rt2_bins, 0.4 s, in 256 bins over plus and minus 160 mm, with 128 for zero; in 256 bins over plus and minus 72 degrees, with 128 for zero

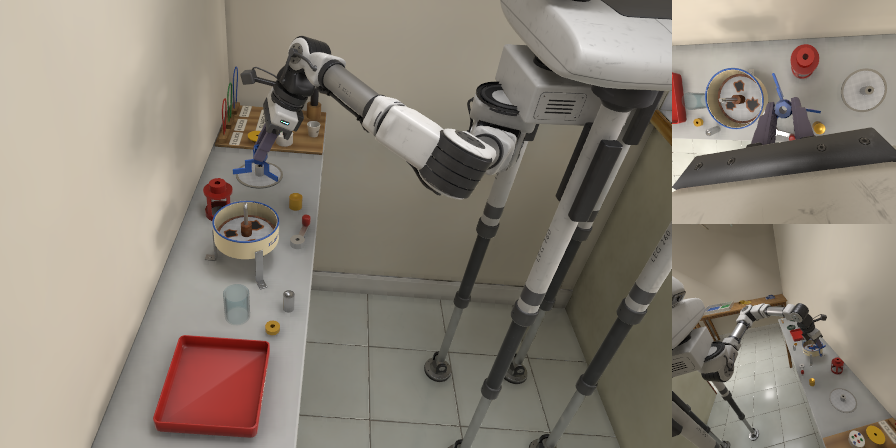R 740 14 203, 42 4 -91, 11 -99 0, 21. Camera 684 981 801, -9 -77 -63, -100 6 7

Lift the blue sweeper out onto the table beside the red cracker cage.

0 125 111 58 128 128 119 228
